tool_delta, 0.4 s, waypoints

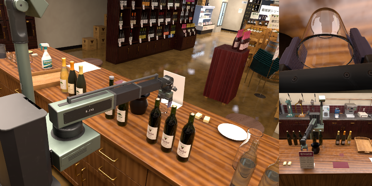R 254 739 1403, 0 100 0, 77 0 -64, 78. Base. Camera 852, 4 43 90, 100 -9 0

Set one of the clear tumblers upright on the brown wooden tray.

R500500392500500500496 B500500500
